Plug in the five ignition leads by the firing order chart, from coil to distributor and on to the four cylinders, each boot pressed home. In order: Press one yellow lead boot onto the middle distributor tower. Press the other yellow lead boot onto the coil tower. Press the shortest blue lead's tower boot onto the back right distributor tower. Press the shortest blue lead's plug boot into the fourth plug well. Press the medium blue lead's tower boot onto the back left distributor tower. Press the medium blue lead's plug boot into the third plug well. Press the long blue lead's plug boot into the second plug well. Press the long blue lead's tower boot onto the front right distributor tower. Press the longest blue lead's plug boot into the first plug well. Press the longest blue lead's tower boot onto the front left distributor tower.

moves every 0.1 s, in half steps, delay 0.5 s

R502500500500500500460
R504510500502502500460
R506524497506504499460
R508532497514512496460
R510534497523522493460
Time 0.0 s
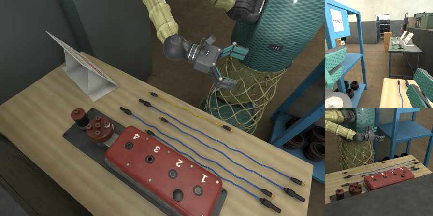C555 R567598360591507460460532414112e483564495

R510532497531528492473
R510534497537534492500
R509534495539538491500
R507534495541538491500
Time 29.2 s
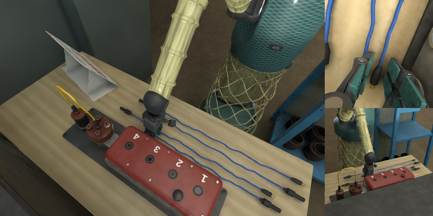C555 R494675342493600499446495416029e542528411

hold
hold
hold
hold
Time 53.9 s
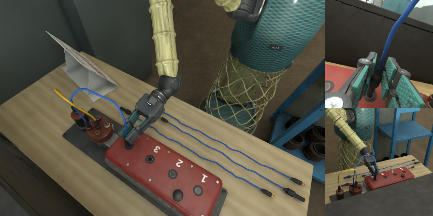C555 R477629316441520422420500560020e502539453

R504506502
R504510500
R504514500
R502514500
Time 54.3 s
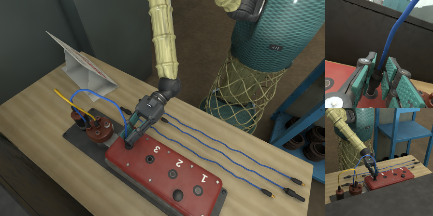C555 R476632316441520422420500560021e502540452

R502512500
R504514500
R504518500
R502522500
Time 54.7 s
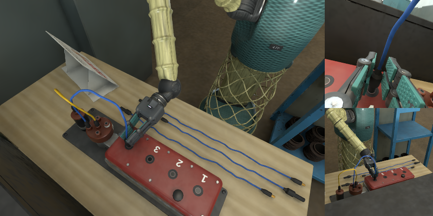C555 R476634316441520422420499560021e501542451

R502524500
R502528500
R502532500
R502532500
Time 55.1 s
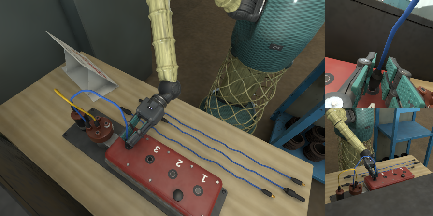C555 R477634316441519422420499560021e501543450

R502524500
R504520500
R504520500
hold
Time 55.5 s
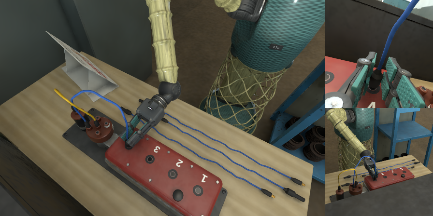C555 R476637316441519422420499560021e500544449

hold
R502510500
R502500500e505490505
R502498500e504490504
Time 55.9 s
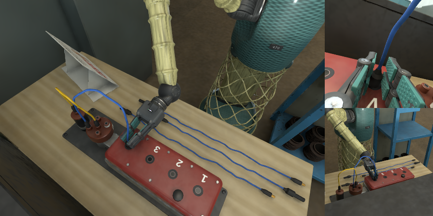C555 R476638316440518422420499560021e500545449

R504496500e502494502
R504494500
hold
hold
R504496500500500498511
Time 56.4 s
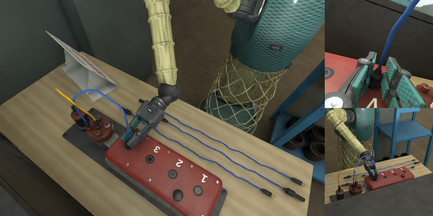C555 R476638316441520422420499560021e501544449

hold
hold
hold
hold
hold
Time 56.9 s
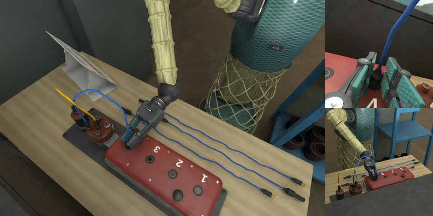C555 R476638316441521422420500560021e501544449

hold
hold
hold
hold
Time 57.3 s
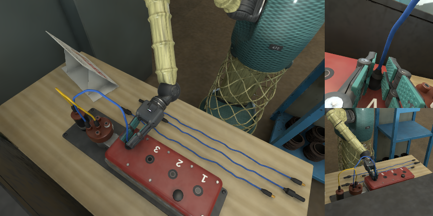C555 R477637316441521422420500560032e501544449

R514496514500498502500
R524494531500496502500
R531494545506484499500
R536498548514468498497e482484583
